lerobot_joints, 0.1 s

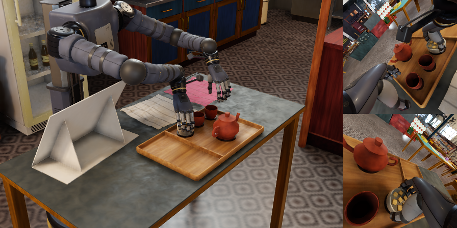R joints 81 9 -108 91 55 -99 137, 517 -40 846, 0 -1 -100, 66 -75 1, 65, tips 15 7 125, 21 87 126, 4 88 125, -13 81 122, -27 84 109. L joints 50 45 -53 100 63 -63 1, 571 168 906, 0 0 -100, -74 67 -1, 76, tips 15 -1 124, 21 -92 125, 4 -92 125, -13 -92 121, -28 -93 107. Torso joints 700. Base. Camera 1082 -1489 1710, -36 81 -46, 92 40 0
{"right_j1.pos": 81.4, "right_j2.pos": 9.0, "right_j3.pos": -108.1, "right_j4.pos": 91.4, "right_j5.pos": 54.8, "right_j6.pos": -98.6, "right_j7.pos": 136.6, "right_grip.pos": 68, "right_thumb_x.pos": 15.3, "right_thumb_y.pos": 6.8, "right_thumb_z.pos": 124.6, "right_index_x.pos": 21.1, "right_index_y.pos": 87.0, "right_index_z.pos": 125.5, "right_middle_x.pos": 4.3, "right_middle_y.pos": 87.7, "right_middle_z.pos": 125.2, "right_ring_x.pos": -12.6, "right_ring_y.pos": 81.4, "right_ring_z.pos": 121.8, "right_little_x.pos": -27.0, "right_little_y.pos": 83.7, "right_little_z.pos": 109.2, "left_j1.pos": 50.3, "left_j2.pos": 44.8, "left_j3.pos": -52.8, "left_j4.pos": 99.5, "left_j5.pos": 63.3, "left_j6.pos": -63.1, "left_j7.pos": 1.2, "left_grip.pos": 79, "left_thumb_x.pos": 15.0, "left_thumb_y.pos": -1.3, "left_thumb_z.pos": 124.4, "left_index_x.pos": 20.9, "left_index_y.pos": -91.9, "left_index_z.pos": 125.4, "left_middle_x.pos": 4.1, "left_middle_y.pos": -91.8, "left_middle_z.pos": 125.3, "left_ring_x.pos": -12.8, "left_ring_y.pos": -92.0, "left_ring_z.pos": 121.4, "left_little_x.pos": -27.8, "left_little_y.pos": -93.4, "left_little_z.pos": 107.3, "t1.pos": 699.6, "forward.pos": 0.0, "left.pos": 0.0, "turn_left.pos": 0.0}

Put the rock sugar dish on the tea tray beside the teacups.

{"right_j1.pos": 81.3, "right_j2.pos": 9.1, "right_j3.pos": -108.2, "right_j4.pos": 91.5, "right_j5.pos": 54.7, "right_j6.pos": -98.6, "right_j7.pos": 136.7, "right_grip.pos": 70, "right_thumb_x.pos": 15.4, "right_thumb_y.pos": 4.7, "right_thumb_z.pos": 124.6, "right_index_x.pos": 21.2, "right_index_y.pos": 89.1, "right_index_z.pos": 125.5, "right_middle_x.pos": 4.3, "right_middle_y.pos": 89.8, "right_middle_z.pos": 125.2, "right_ring_x.pos": -12.6, "right_ring_y.pos": 83.4, "right_ring_z.pos": 121.8, "right_little_x.pos": -27.0, "right_little_y.pos": 85.7, "right_little_z.pos": 109.2, "left_j1.pos": 50.4, "left_j2.pos": 44.8, "left_j3.pos": -52.8, "left_j4.pos": 99.5, "left_j5.pos": 63.4, "left_j6.pos": -63.1, "left_j7.pos": 1.2, "left_grip.pos": 79, "left_thumb_x.pos": 15.0, "left_thumb_y.pos": -1.0, "left_thumb_z.pos": 124.4, "left_index_x.pos": 21.0, "left_index_y.pos": -92.5, "left_index_z.pos": 125.3, "left_middle_x.pos": 4.1, "left_middle_y.pos": -91.9, "left_middle_z.pos": 125.3, "left_ring_x.pos": -12.7, "left_ring_y.pos": -92.9, "left_ring_z.pos": 122.0, "left_little_x.pos": -27.8, "left_little_y.pos": -93.8, "left_little_z.pos": 107.3, "t1.pos": 699.5, "forward.pos": 0.0, "left.pos": 0.0, "turn_left.pos": 0.0}
